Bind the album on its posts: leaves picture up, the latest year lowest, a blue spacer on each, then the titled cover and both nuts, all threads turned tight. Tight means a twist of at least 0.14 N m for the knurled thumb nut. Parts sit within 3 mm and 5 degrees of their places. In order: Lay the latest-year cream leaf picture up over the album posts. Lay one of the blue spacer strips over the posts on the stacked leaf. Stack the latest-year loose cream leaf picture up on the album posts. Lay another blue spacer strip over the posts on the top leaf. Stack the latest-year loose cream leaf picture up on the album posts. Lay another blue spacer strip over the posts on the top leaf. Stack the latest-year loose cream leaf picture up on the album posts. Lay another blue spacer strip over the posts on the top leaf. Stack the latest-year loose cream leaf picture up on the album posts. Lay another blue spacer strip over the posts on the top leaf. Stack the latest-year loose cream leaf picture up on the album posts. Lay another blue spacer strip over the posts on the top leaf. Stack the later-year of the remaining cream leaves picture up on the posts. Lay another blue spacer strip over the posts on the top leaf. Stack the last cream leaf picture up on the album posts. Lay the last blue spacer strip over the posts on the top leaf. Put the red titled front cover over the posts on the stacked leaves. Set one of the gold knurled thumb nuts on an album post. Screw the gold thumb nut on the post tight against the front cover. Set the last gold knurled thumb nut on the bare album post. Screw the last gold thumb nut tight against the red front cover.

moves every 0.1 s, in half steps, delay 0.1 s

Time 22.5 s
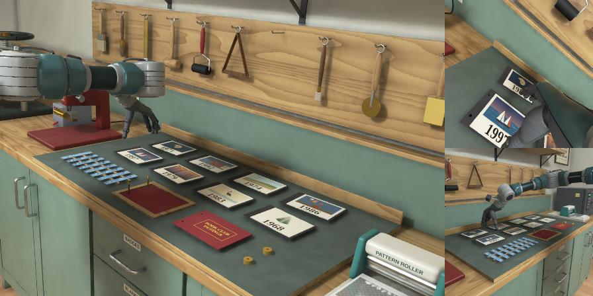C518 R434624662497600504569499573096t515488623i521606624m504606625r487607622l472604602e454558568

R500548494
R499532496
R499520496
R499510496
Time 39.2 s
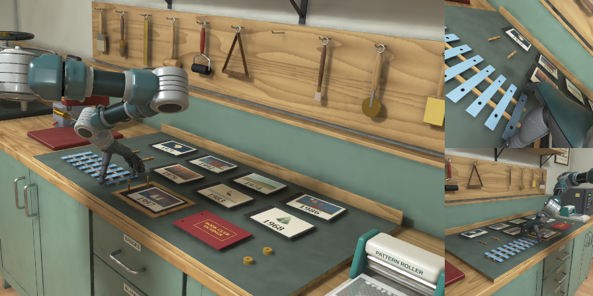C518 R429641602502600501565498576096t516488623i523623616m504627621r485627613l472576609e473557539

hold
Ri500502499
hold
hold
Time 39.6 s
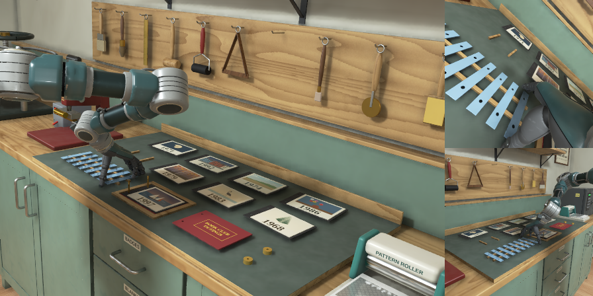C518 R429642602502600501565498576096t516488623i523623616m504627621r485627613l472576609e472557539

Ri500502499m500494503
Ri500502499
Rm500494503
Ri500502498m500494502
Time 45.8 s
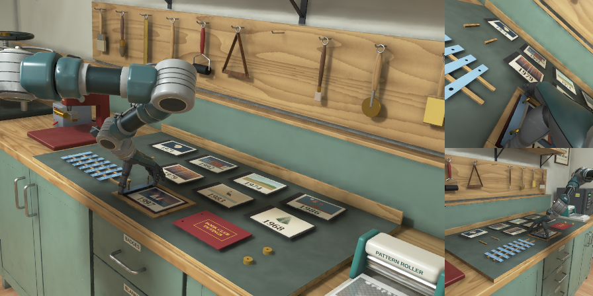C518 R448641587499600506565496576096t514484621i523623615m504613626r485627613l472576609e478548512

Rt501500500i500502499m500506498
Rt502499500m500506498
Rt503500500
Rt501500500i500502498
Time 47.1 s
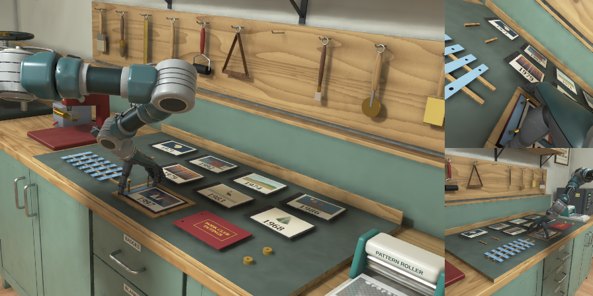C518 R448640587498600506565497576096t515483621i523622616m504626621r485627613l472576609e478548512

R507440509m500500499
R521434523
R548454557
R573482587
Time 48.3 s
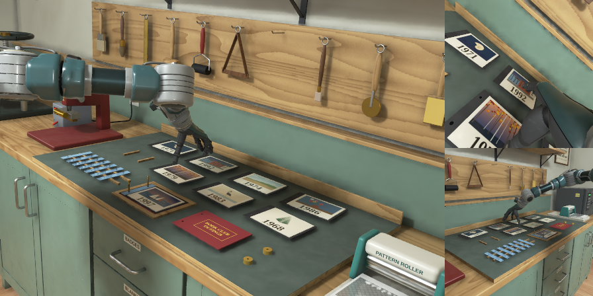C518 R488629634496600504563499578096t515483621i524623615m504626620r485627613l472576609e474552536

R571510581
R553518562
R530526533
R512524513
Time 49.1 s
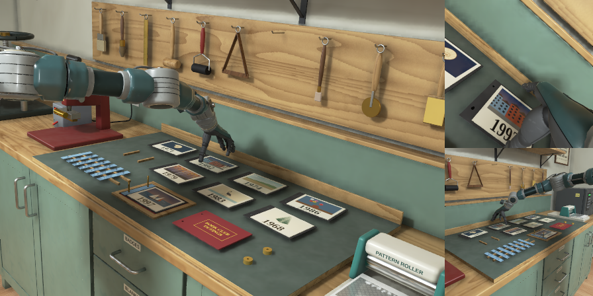C518 R502635651496600505562498578096t515483621i524623615m504626620r485627613l472576609e465559554

hold
hold
hold
R494498495
R493496496
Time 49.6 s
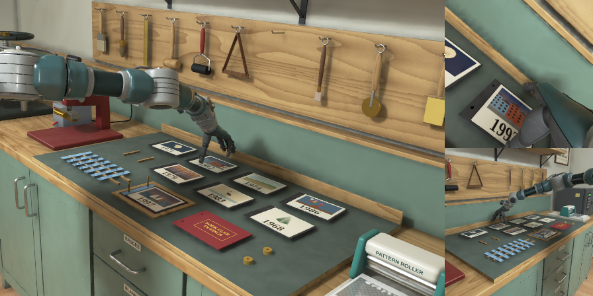C518 R503635651497600504562499578096t515483621i524623615m504626620r485627613l472576609e465559554

hold
hold
R496498495
hold
Rt500501500
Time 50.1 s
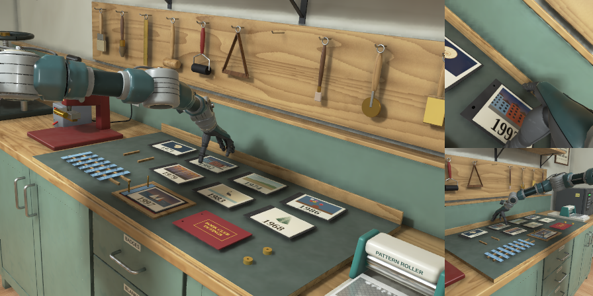C518 R502635651497600504562499578096t515483621i524624615m504626620r485627613l472576609e465559554

Rt500504502
hold
hold
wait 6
R492508494t500501500i500502498
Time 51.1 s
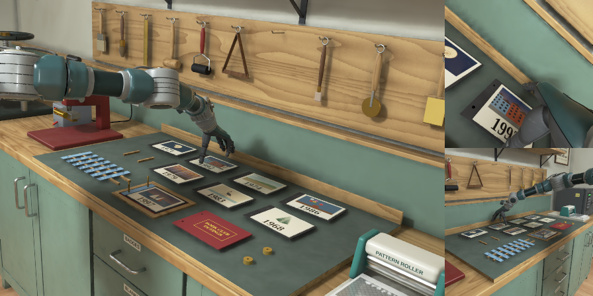C518 R502635651497600504562499578096t515488623i524624615m504626620r485627613l472576609e465559554

R490520493
R490528493
R494524495t501502501i500502499
R494518495
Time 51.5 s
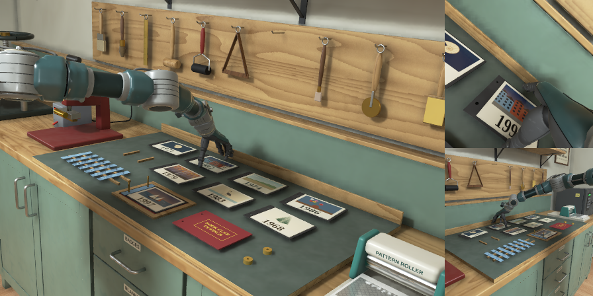C518 R501640650497600504562499578096t515489623i523622616m504626620r485627613l472576609e465561554

R497512497
R496508495t500499499i500502498
Rt499498499i500502498
hold
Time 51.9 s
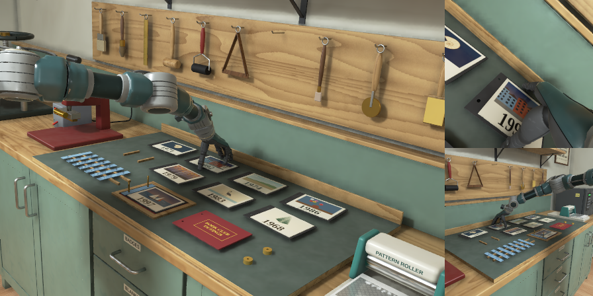C518 R501642650497600504562499578096t516489623i523623616m504626620r485627613l472576609e464562555

Rt500503501i500502498
Rt501497499m500494502
Rt502496499i500502498
Rt502502501m500494503
Rt501504501i500502498m500494502
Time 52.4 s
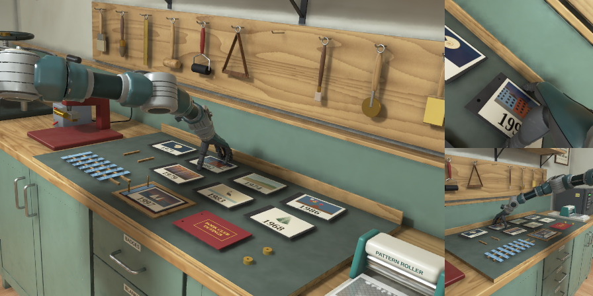C518 R501642650497600504562499578096t517486622i523621617m504621622r485627613l472576609e464562555

Rt499504501m500494502
Rt497503501i500502499m500494502
Rt496505502m499494502
Rt495505501m499494501
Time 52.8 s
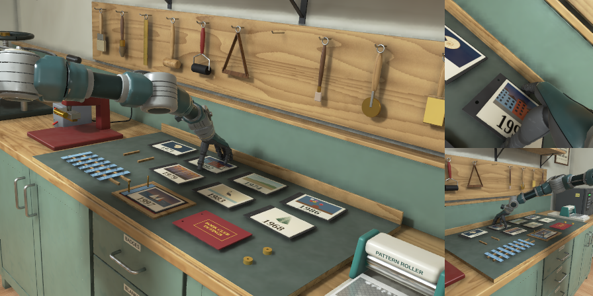C518 R501642650497600504562499578096t516488623i523621617m504616624r485627613l472576609e464562555

Rt495504501i500502499
R497498497t497504501i500502499
Rt500505502m500495502
Rt502502501i501502499
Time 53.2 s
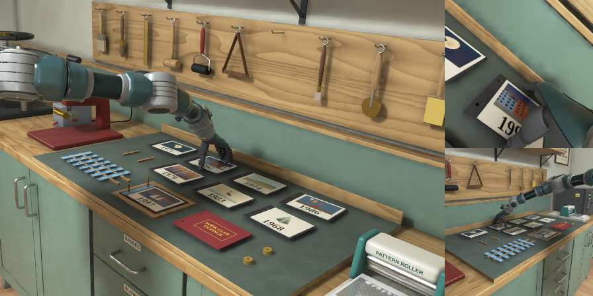C518 R501642650497600504562499578096t512488623i523623615m503615624r485627613l472576609e464562555

Ri501502499
hold
R495502497
R495506497t502501500i500502498
Rt503502501i500502499
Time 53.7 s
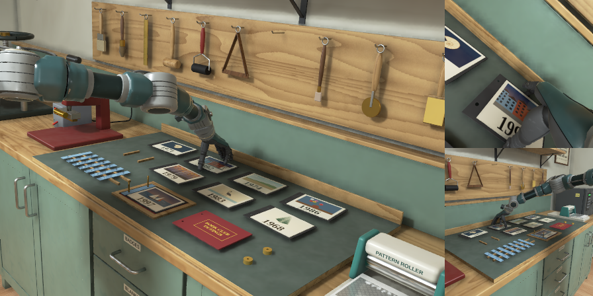C518 R501642650497600505562498578096t514487623i524625614m503614625r485627613l472576609e464562555

Rt504503501i500501499
R496492495
R494476495
R494454495t500503501
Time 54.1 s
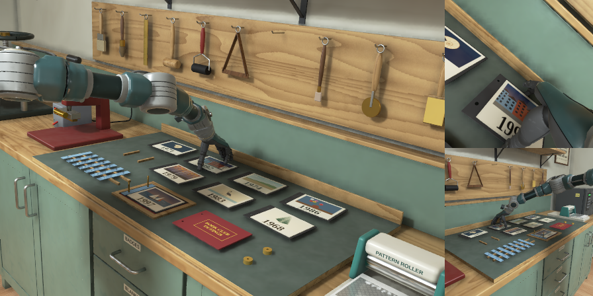C518 R501642650497600505562498578096t517487623i524626613m503613625r485627613l472576609e464561554

R491438490t496503501i500499501
R487438483t495503501m501498501e519468474
R484452480i499500500e517474472
R487474485t499503501i500501500e509486487
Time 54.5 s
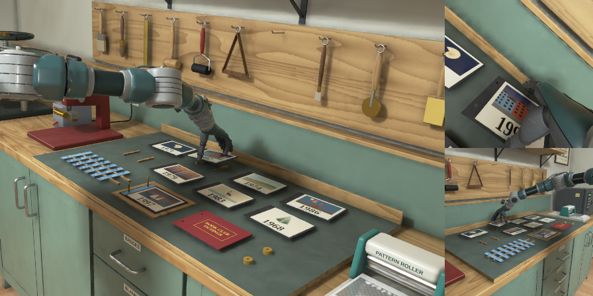C518 R500632649497600505562498578096t515486622i524626614m503614625r485627613l472576609e468557550

R491490492t501503501m500497501
hold
hold
hold
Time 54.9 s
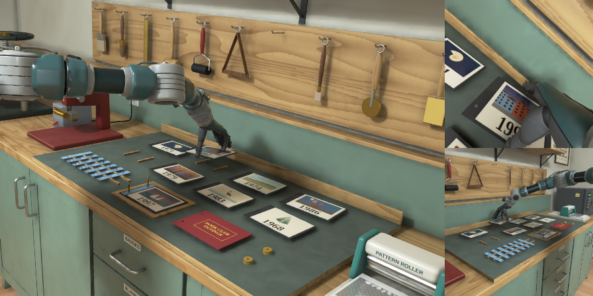C518 R499629647497600504562499578096t515487623i524625614m504614625r485627613l472576609e469554548

hold
hold
R499498498
hold
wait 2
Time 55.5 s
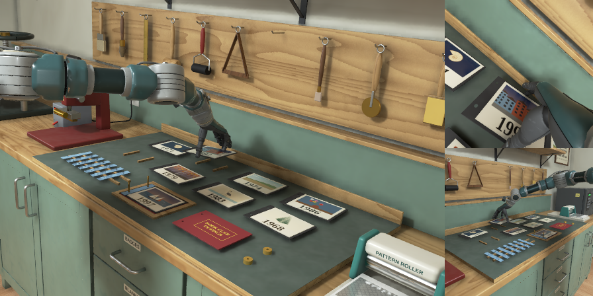C518 R499629647497600504562499578096t515487623i524625614m504614625r485627613l472576609e469554548

R486496475
R477496448502502499500
R465496414502502501500
R454496392503502503500
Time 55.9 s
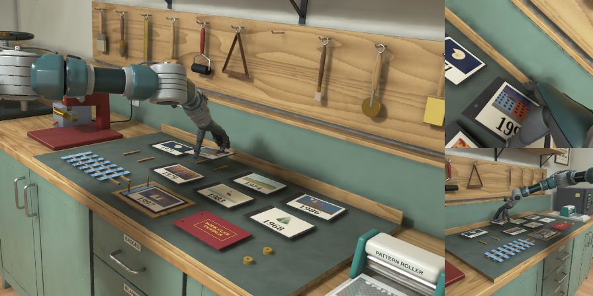C518 R496629641497600505563498578096t515487623i524625614m504614625r485627613l472576609e473552538

R448496376503502503500
R443496369504502505500
R442496365
R442496365502502506500e506480384
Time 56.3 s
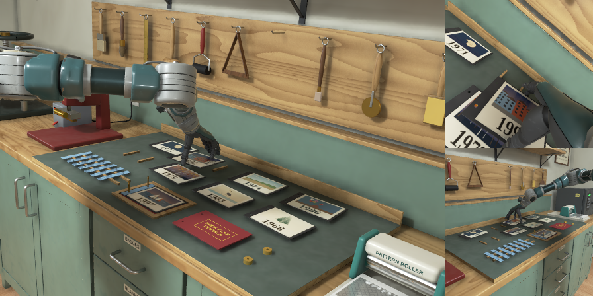C518 R486628617496600508564497577096t515487623i524625614m504614625r485627613l472576609e478548513

R440498365e497484382
R443498367502502506500
R443498369
R448498376501502504500
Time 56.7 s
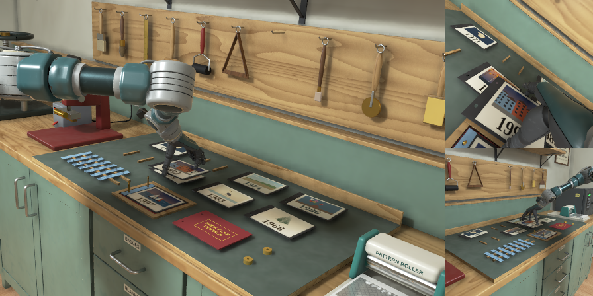C518 R475627590494599510565497576096t515487623i524625614m504614625r485627613l472576609e476544489

R454502397501500504500
R465506423501500504500
R477512450
R486514473
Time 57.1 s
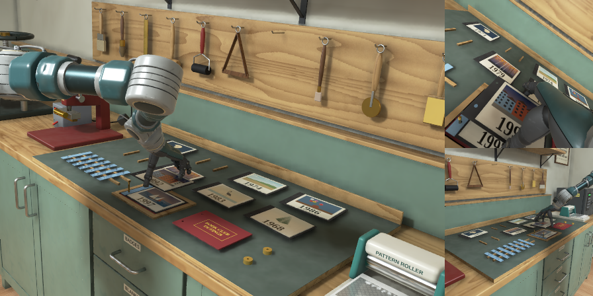C518 R467628571492599511566497575096t515487623i524625614m504614625r485627613l472576609e471541475

R493514490
R497510497
R498506501
hold
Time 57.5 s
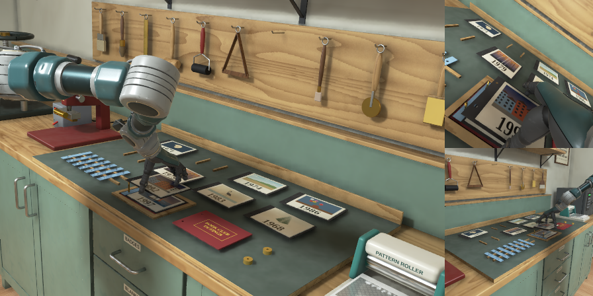C518 R466631568492599511566497575096t515487623i524625614m504614625r485627613l472576609e471542474

hold
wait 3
R499500502
R499502502
hold
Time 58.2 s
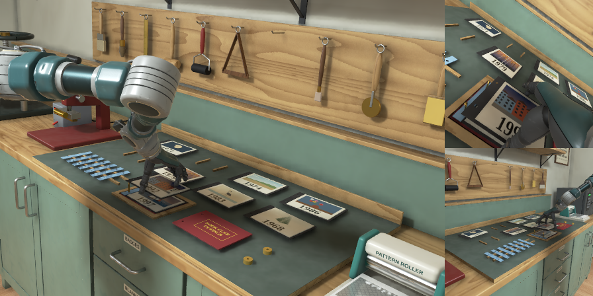C518 R466631569492599511566497575096t515487623i524625614m504614625r485627613l472576609e471542475

hold
hold
R488498508
R479500514502500499500
R475502515
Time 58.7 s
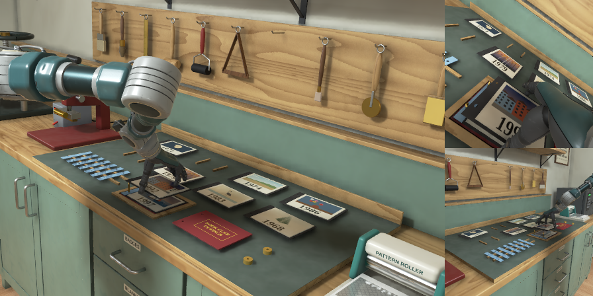C518 R464631570492599511566497575096t515487623i524625614m503614625r485627613l472576609e471543476

R482506511
R489508505
R496510501
R498510499
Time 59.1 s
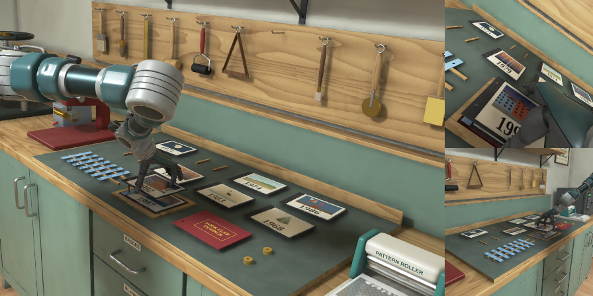C518 R462633572492599512566497575096t515487623i524625614m503614625r485627613l472576609e472545479

R498512501
R498520501e504512505
R498528501e505518509
R498530501
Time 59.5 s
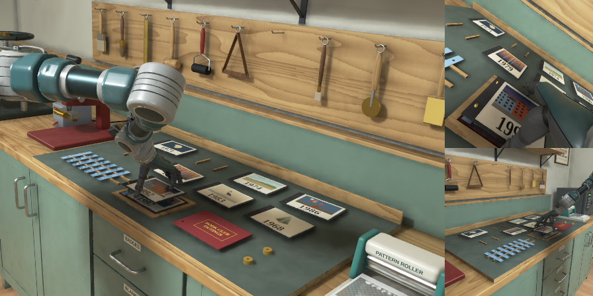C518 R462637572492599512566496575096t515487623i524625614m503614625r485627613l472576609e473547480

R498526499
R498516499
hold
hold
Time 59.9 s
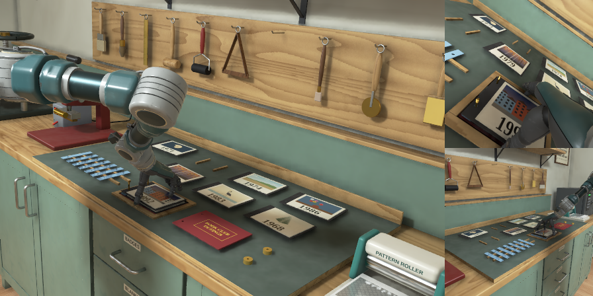C518 R462641572492599512566496575096t515487623i524625614m503614625r485627613l472576609e474549482

Rt500499500i500502498m500506498
hold
Rm500506498
Rt500501500i500502498m500506498
hold
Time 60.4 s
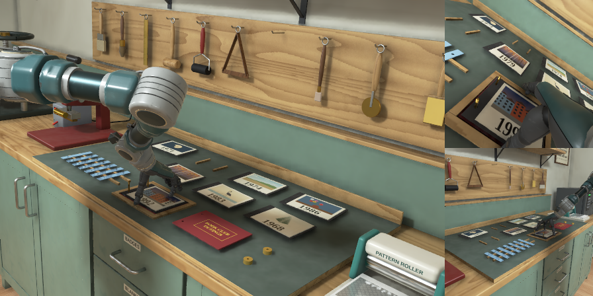C518 R462641572492599512566496575096t515486622i524624615m503620623r485627613l472576609e474549482

Ri500502498m500503499
Rm500502499
Ri500502498
Rm500501500
Ri500502498
hold
Ri500502498
R498496501i501507496
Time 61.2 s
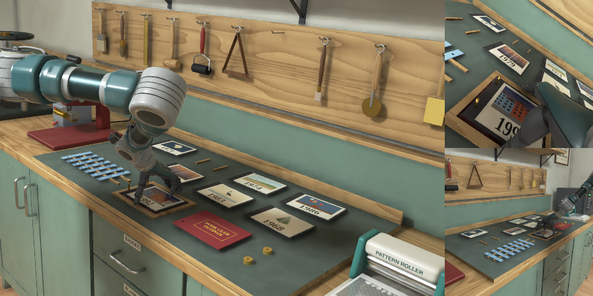C518 R462641572492599512566496575096t515487622i523620617m503626622r485627613l472576609e474549482

R496480499
R494462500
R486442508m500501499
R473434522498500499500m501501499
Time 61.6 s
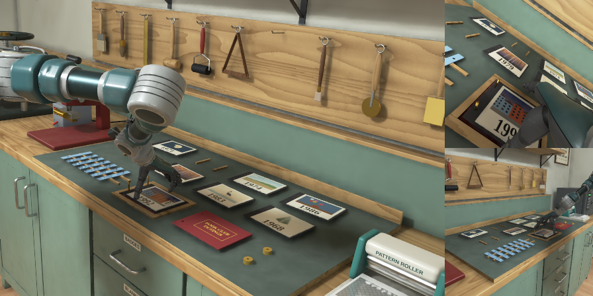C518 R461634572492599512566496575096t515487622i524625614m503626622r485627613l472576609e473546479

R442454550495500497500i500501499
R412482577494500493500
R394500595493498491500
R391502598493498491500i500503498
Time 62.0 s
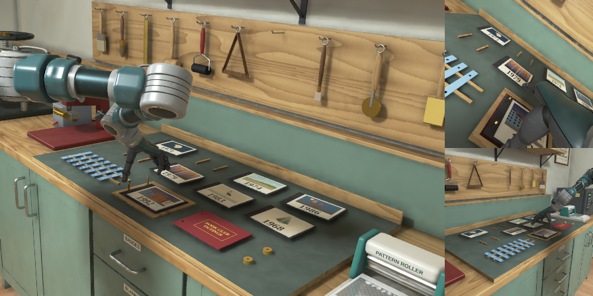C518 R446628585495600508565497576096t515487622i524623616m504627621r485627613l472576609e478548501

R392502596493498491500
R396502588494500493500
R415512572494500493500e460506651
R436520552494498495500
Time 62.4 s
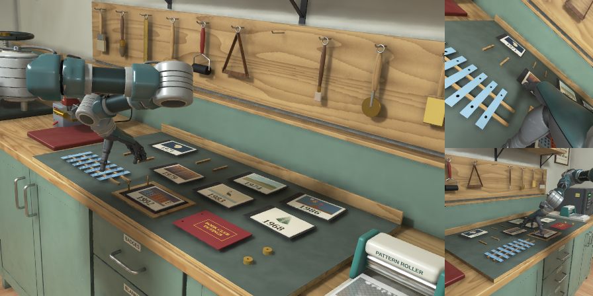C518 R426629604500600503565498576096t515487622i524626614m504627621r485627613l472576609e473551538

R465524529
R484524509
R496518501
R496510499
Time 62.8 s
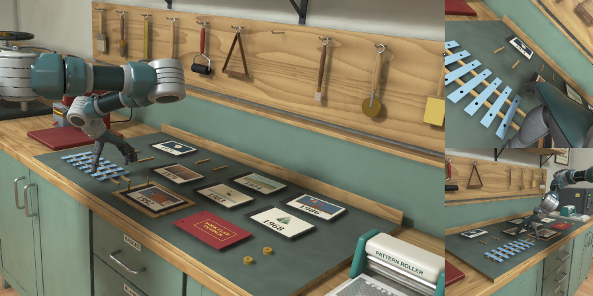C518 R422634608501600502564498576096t515487622i524626614m504627621r485627613l472576609e469553547

hold
R498500499
hold
hold
hold
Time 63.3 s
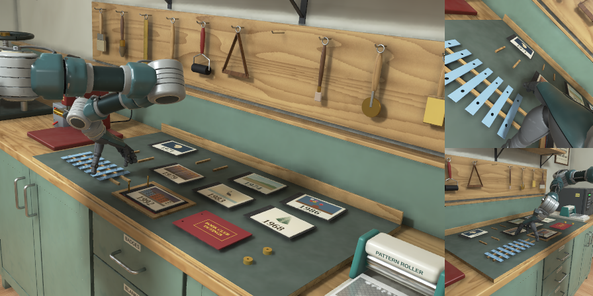C518 R421635608501600502564498577096t515487622i524626614m504627621r485627613l472576609e469553548

hold
R499498496
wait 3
R499512504500502500500i500502498
R500524508499504498500
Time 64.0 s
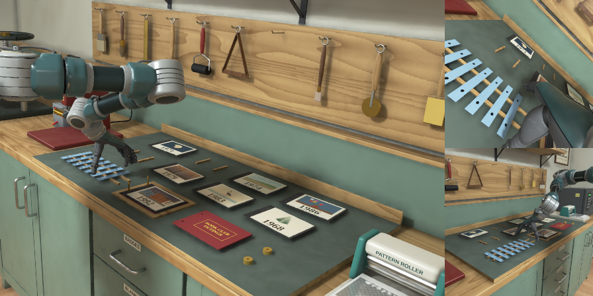C518 R422635608501600502564498576096t515487622i524626614m504627621r485627613l472576609e469553548

R500530508
R499526502i500502498
R498522499
R497514497i500502498
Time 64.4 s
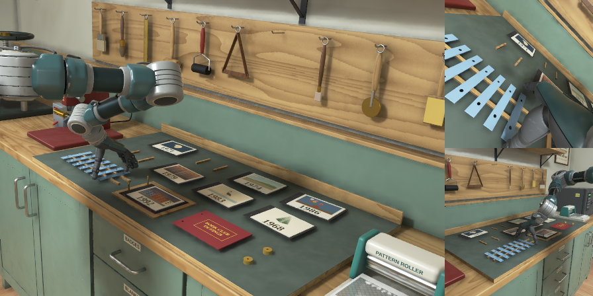C518 R422640609502600501566498575096t515487622i523624615m504627621r485627613l472576609e467555551

R498508499
Ri500502499
hold
hold
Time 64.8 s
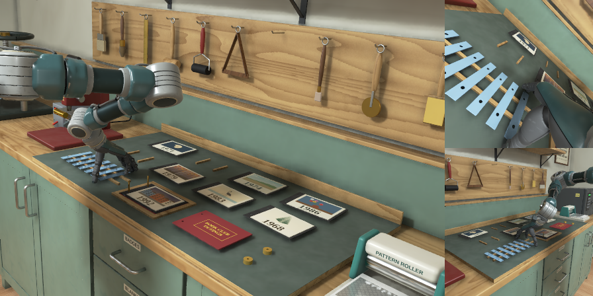C518 R422642610502600501566498575096t515487622i523624615m504627621r485627613l472576609e467556551

Rt501503501i500502498m500494502
Ri500502498
Rm500494502
Ri501502498m500494502
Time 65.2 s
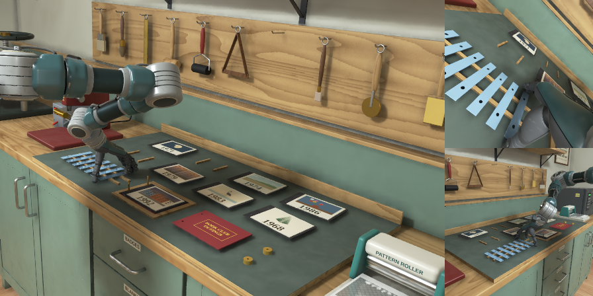C518 R422642610502600501566498575096t515490623i523623615m504621623r485627613l472576609e467556551

Rm500494502
Rt500501501m500494502
Ri500502499m499494502
Rt499501501m499494502
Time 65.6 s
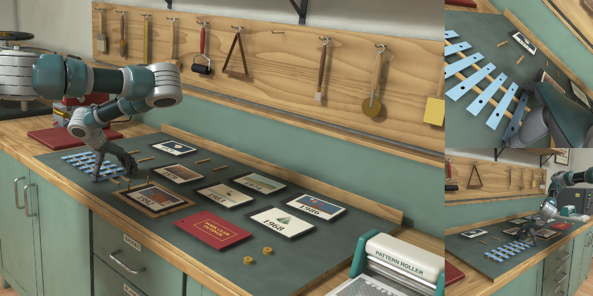C518 R422642610502600501566498575096t516489623i524622616m504617624r485627613l472576609e467556551

Rt499498499m499494501
Rt498496498i500502498m500494501
hold
Rt500499500i500502498m500497501
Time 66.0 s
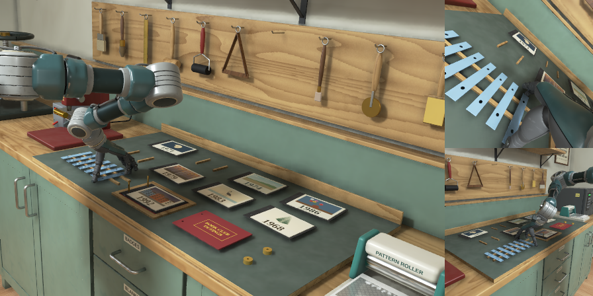C518 R422642610502600501566498575096t515485622i524624615m503613625r485627613l472576609e467556551

hold
R499502498
R499506498
hold
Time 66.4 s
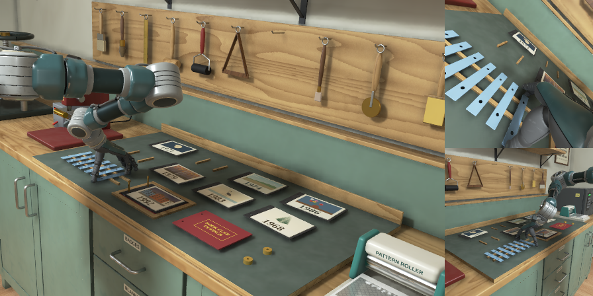C518 R422642610502600502566498575096t515483621i523622616m503611626r485627613l472576609e467556551

R497502497t499500500i500502498
R499490498t499499500
R499474498
R501452496i500502499m500498501e513476482
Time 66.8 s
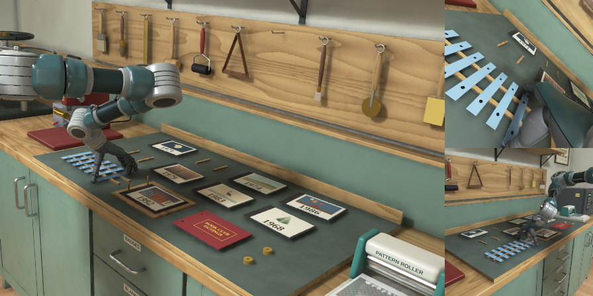C518 R422641610502600502566498575096t514482621i523621617m503611626r485627613l472576609e468555550

R502440493m500497501
R509444487t501501500m500496500
R512458484i500502499m500496501
R511478487t501502501i500502499
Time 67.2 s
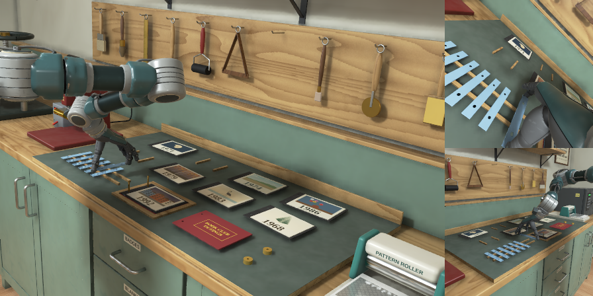C518 R423632608502600501566498575096t514481620i523623616m503609626r485627613l472576609e470552547

R503492495m500496501
Ri500502498
Rt499503501i500502498
Rt498504501
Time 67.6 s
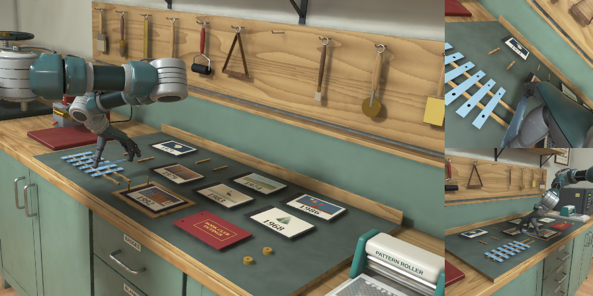C518 R424629607502600501566498575096t515480620i523625614m503607627r485627613l472576609e471551544

hold
R504490493
R513476486502500501500
R531470470
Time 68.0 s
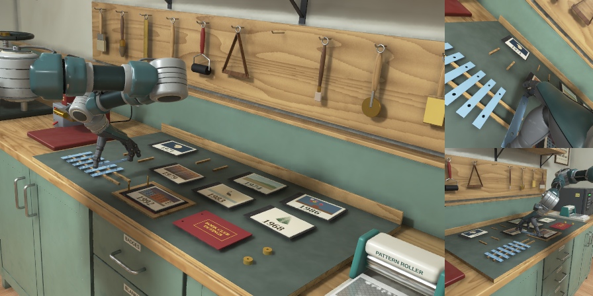C518 R425628607502600501566498575096t514481620i523626613m503608626r485627613l472576609e472551541

R556480450504498501500
R575492437504498501500
R584498430505498503500
R574500439505498503500
